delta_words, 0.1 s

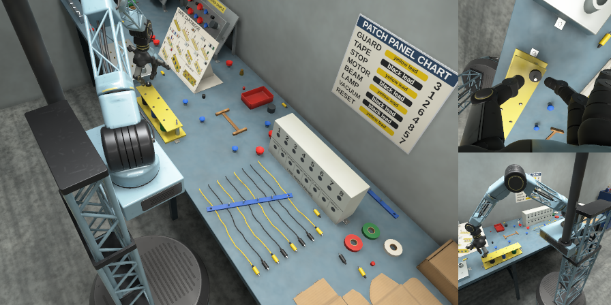R -343 1103 1416, -1 100 0, 57 0 82, 39, tips 0 -32 176, 30 122 159, 0 30 177, -30 124 157. Base. Camera 1228, 5 76 65, 100 -6 0

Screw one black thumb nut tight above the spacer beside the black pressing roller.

R up 1 tipnear 1 ccw 17 tipright 1 close 4t500503500i500503498m500496500r500499501 B500500500
